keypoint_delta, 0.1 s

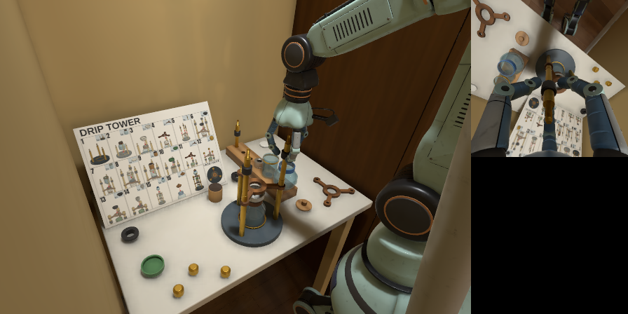R 149 397 608, -1 100 -1, -80 -1 -60, 31, tips 0 -23 147, 20 12 146, -21 12 146. Base. Camera 659, 2 56 83, 100 -4 0

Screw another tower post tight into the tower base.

R500500500478500512521500489t500500500i500500500m500500500 B500500500
